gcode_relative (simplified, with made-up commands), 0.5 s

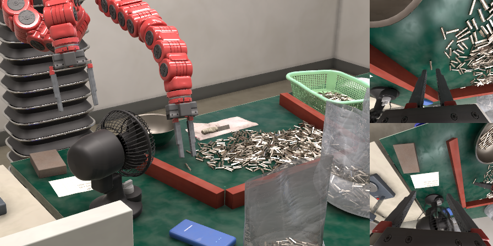R 650 -222 190, 38 -3 -92, 32 94 10, 80. L 800 24 42, 43 -13 -89, 29 96 0, 23. Camera 2052 -864 752, -76 53 -37, 57 82 1

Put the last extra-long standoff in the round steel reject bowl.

T1 G91 G1 X0.0 Y0.1 Z0.0
T2 G91 G1 X0.8 Y-0.4 Z-23.7 A-0.1 B-0.8 C0.0 S22.6
